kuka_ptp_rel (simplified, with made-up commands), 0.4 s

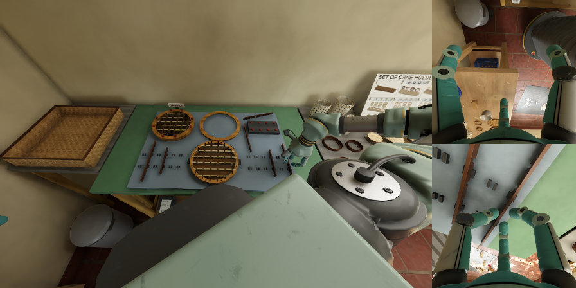R joints 69 102 -108 117 -123 64 -55, 213 -530 43, 0 0 -100, -53 -85 0, 21, tips 0 -19 146, 16 10 147, -16 9 147. L joints 114 77 -96 120 -123 129 -93, 358 401 317, 0 0 -100, 0 -100 0, 142, tips 0 82 147, 71 -41 147, -71 -41 147. Torso joints 417. Base. Head -30 53. Camera 87 -38 644, 52 -31 -80, -51 -86 0

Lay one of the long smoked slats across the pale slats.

R: PTP_REL {A1 -0.50, A2 -0.80, A3 -0.79, A4 -0.59, A5 -0.20, A6 -1.49, A7 1.11}
R: GRIP(8.6)
R: SET_thumb({thumb_x 0.0, thumb_y 6.7, thumb_z 0.5})
R: SET_index({index_x -5.7, index_y -3.0, index_z 0.1})
R: SET_middle({middle_x 5.6, middle_y -3.0, middle_z 0.9})
L: PTP_REL {A1 0.02, A2 0.05, A3 0.01, A4 0.05, A5 0.00, A6 0.02, A7 -0.01}
